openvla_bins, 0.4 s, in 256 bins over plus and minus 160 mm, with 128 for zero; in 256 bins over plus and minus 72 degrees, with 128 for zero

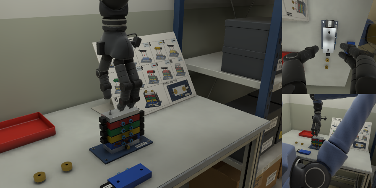R -67 8 714, -1 94 35, 63 28 -72, 65, tips 0 -44 177, 15 43 178, -15 43 178. Base. Camera 427, 0 -93 -36

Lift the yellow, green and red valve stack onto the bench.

135 125 134 128 128 128 110 128 128 128 128 128 128 128 128 128 128 128 128
